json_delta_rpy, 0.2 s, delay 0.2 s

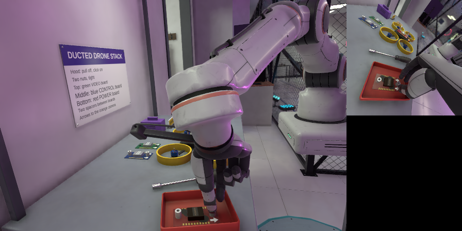R 427 485 915, -2 -3 -100, -8 -100 3, 17, tips 21 48 177, 34 86 178, 9 86 178, -14 57 94, -31 55 84. Base. Camera 383 887 1215, 28 -93 -25, -96 -27 -8

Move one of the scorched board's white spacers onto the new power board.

{"arm": {"position": {"x": -0.2, "y": 0.1, "z": -7.9}}}
